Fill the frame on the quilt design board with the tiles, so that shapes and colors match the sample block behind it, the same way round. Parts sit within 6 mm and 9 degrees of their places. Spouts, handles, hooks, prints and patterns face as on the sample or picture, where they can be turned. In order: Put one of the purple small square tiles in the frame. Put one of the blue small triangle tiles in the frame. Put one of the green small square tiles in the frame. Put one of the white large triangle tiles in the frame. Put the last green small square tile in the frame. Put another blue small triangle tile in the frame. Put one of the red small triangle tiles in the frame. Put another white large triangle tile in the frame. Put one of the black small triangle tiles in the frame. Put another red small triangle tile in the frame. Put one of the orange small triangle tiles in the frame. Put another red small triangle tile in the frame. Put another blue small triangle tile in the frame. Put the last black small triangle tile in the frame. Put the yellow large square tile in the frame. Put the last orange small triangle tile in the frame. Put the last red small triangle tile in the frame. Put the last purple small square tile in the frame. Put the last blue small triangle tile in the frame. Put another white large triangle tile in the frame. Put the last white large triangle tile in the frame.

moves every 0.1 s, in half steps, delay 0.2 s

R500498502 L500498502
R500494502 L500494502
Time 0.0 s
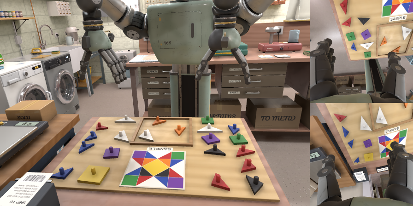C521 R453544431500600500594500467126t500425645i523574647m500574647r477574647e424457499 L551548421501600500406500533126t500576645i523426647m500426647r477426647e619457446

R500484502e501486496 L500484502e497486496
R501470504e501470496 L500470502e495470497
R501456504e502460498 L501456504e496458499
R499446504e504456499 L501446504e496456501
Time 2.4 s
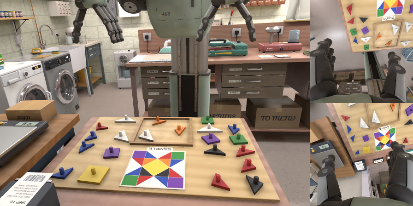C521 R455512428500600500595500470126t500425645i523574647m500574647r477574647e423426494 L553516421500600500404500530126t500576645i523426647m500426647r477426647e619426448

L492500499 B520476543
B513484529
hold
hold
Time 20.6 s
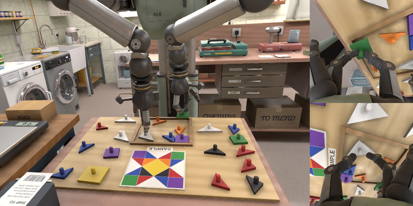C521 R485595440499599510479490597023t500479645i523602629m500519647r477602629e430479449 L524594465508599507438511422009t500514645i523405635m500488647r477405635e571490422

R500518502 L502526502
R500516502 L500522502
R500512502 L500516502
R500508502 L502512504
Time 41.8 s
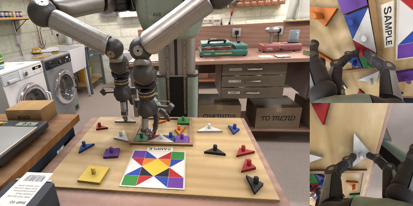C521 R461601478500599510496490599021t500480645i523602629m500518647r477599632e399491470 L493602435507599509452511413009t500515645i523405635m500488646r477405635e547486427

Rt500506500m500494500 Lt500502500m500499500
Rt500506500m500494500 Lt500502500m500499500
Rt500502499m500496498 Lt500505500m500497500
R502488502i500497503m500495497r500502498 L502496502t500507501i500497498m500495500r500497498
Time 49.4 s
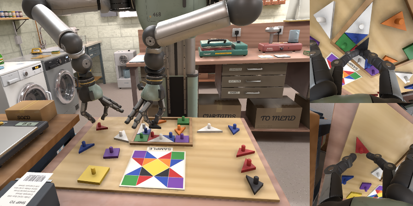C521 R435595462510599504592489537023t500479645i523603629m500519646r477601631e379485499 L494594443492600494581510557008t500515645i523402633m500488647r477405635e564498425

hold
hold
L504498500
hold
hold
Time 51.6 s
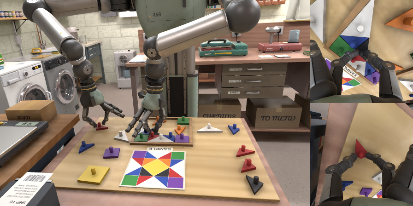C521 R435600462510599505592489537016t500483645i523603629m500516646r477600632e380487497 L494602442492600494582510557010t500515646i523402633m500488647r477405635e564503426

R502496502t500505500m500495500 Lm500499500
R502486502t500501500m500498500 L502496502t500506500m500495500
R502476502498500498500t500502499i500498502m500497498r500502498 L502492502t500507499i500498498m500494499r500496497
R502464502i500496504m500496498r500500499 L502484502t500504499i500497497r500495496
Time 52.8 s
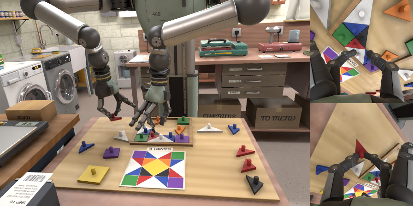C521 R453591463509599507577489563009t500486645i523594636m500513647r477594636e386484485 L500594437493600493579510561023t500521645i523400632m500481646r477398629e569498424

R616498505500448500500e606508400 L603498422500480500500e600484508
R614498506500448500500e615510411 L603498420500482500500e597484514
R616498507500448498500e621510423 L605498418500482500500e589482519
R616500507500448498500 L605500420500480500500
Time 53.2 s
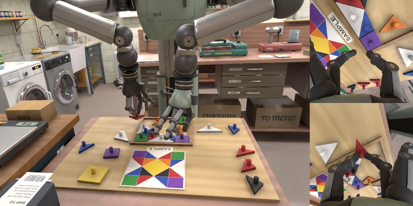C521 R481591464504599510542489590009t500486645i523594636m500513647r477594636e413487457 L525594418494600492568510572023t500521645i523398629m500481646r477398629e596493425

R612500506500448498500 L603500422500480498500
R602502506500452500500 L605498418500480498500
R584504507500462500500 L599500422500480500500
R556506506500474498500 L591504428500482500500e537492517
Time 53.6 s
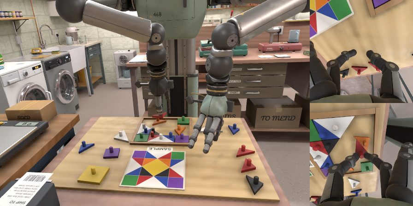C521 R503591465501599511510489599009t500486645i523594636m500513647r477594636e434489448 L545594403495600492558509581023t500521645i523398629m500481646r477398629e609491429

R526504503500486498500 L574508441498486500500e520494509
R506502502 L545508462498490498500
L521506483
L508502496
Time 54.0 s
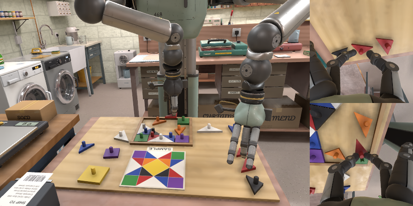C521 R514592465500599512493488599009t500486645i523594636m500513647r477594636e449490444 L564596388496600492547509588023t500521645i523398629m500481646r477398629e619490433

hold
hold
hold
R498498502
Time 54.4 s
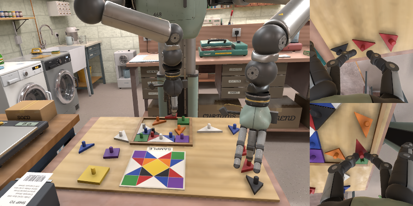C521 R513593465500599511493489599009t500486645i523594636m500513647r477594636e449490444 L565596387497600492547509588023t500521645i523398629m500481646r477397629e619490433

hold
R496498502 L496498504
R494498502 L494498504
hold
hold
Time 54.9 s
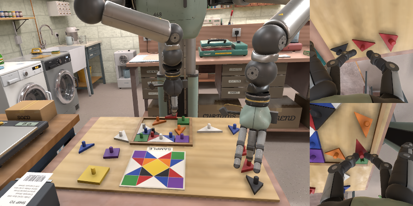C521 R513592465500599511493489599009t500486645i523594636m500513647r477594636e449490444 L565596387497600492547509588023t500521645i523398629m500481646r477398629e619490433

hold
R500510502
R500520504500498500500
R500526504
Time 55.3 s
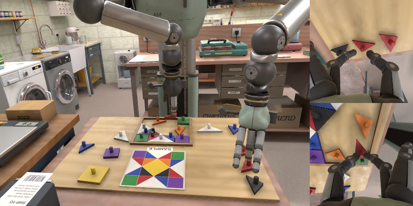C521 R513592465500599511493489599009t500486645i523594636m500513647r477594636e448491444 L565596387497600492547509588023t500521645i523398629m500481646r477398629e619490433

R500524502
R498522502
R498516502
R502512504
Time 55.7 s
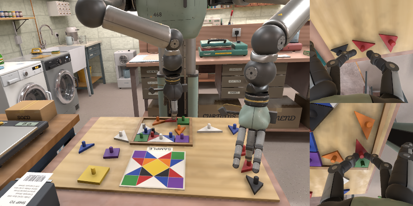C521 R513598465500599512492488599009t500486645i523594636m500513647r477594636e449495445 L565596387497600492547509588023t500521645i523398629m500481646r477398629e619490433

R504508504
R502504504
hold
hold
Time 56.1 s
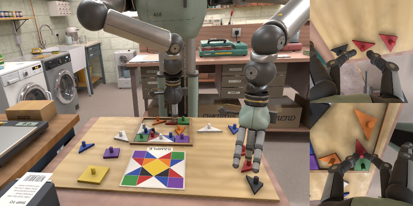C521 R514601465500599512492488599009t500486645i523594636m500513647r477594636e450496445 L565596387497600492547509588023t500521645i523398629m500481646r477398629e619490433

hold
hold
R500500504
hold
hold
R498500502
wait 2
R498500502500500502500t500501500i500502498m500498499r500502498
Rt500499500i500501500m500499500r500501500
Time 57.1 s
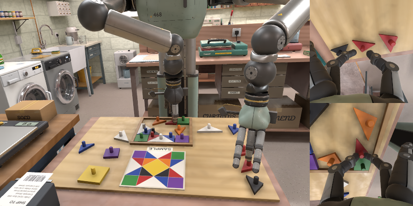C521 R514601466500599512492488599008t500487645i523594636m500512647r477594636e450496445 L565596387497600492547509588023t500521645i523398629m500481646r477397629e619490433

Rm500501500
hold
Rt500498500i500501500m500501500r500501500
Rm500502500
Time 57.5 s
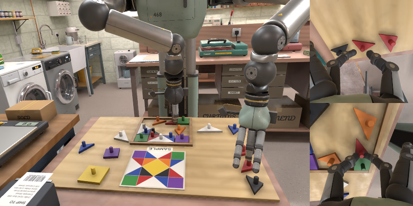C521 R514601466499599512492488599010t500486645i523594636m500513648r477594636e451496445 L565596387497600492547509588023t500521645i523398629m500481646r477398629e619490433

R498498502t500494500m500505500
R498494502t500491500i500504497m500506499r500503497
R500486502500500498500t500493500r500505496
R500478502t500497500r500508494
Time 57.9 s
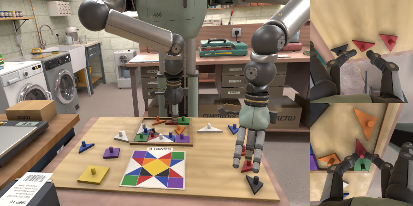C521 R514601466499599512492488599018t500482645i523594637m500517647r477594637e451496445 L565596387497600492547509588023t500521645i523398629m500481646r477398629e619490433

R498470500i500504496m500501500
R500466496498496500500t500501500i500504496r500504496e504472496
R505474476498480500500r500504496e514464493
R512486453500462500500i500507494e526468493
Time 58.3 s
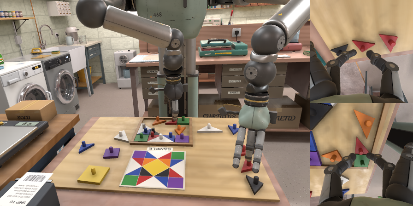C521 R514595465500599511491489599024t500478645i523597634m500520647r477599632e450492444 L565596387497600492547509588023t500521645i523398629m500481646r477397629e619490433

R515498431500448502500r500504496e534476495
R515506423498442500500i500504496e538482497
R510508442498456500500i500502498e534486497
R505508468498474500500
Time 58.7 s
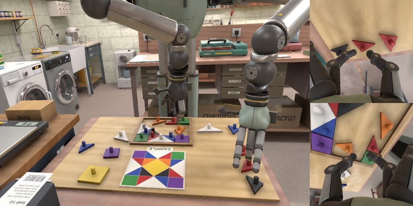C521 R517594452495599510458489590023t500479645i523602629m500520647r477598633e457486443 L565596387497600492547509588023t500521645i523398629m500481646r477397629e619489433

R502504490r500504496
hold
R496498504500500500500r500506494
hold
